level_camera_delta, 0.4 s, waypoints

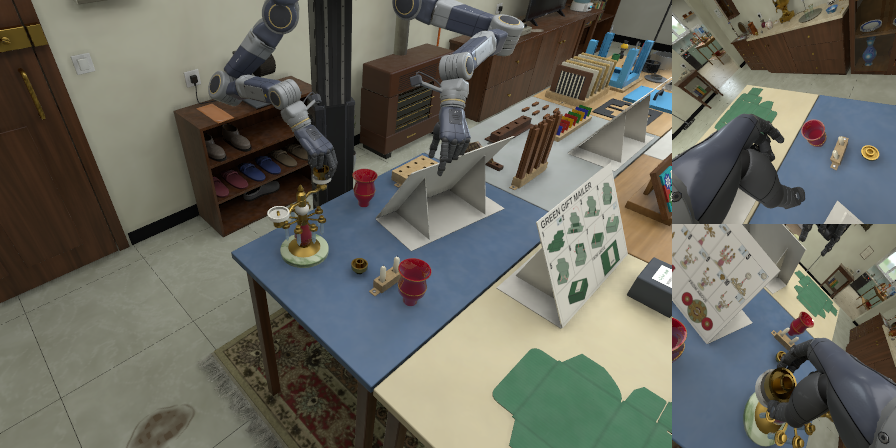R -46 676 1097, 0 100 0, 78 1 -63, 42, tips 15 18 124, 24 75 126, 7 76 126, -10 41 57, -22 41 52. L 255 573 968, -18 98 -2, -8 0 100, 48, tips 15 -4 124, 15 -89 125, 6 -44 74, -10 -40 66, -21 -40 59. Base. Camera 917, 0 63 78, 100 0 0

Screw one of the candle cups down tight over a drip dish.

R499500500500584500485t502515497i499490498m500490497r499503498l500501498 L499500499500500500501t500500500i500499500m500500499r500500499l500500500 B500500500
